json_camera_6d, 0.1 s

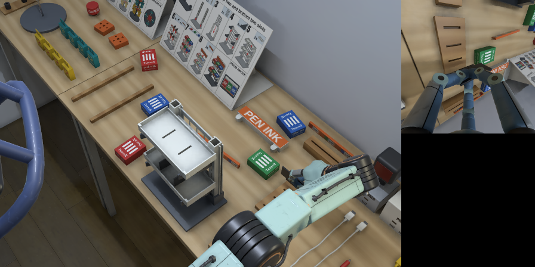R 261 131 1300, -35 16 92, -7 -99 15, 0, tips 0 -5 145, 5 3 145, -9 6 146. Base. Camera 2062, -1 -62 -79
{"arm": {"position": [0.261, 0.131, 1.300], "rotation": [-0.934, 0.010, -0.358, -0.067, -0.987, 0.147], "gripper": 0.000, "thumb": [0.000, -0.005, 0.145], "index": [0.005, 0.003, 0.145], "middle": [-0.009, 0.006, 0.146]}, "base": [0.000, 0.000, 0.000]}

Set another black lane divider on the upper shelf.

{"arm": {"position": [0.259, 0.129, 1.298], "rotation": [-0.935, 0.000, -0.354, -0.059, -0.986, 0.155], "gripper": 0.046, "thumb": [0.000, 0.025, 0.121], "index": [-0.030, -0.017, 0.108], "middle": [0.029, -0.017, 0.108]}, "base": [0.000, 0.000, 0.000]}
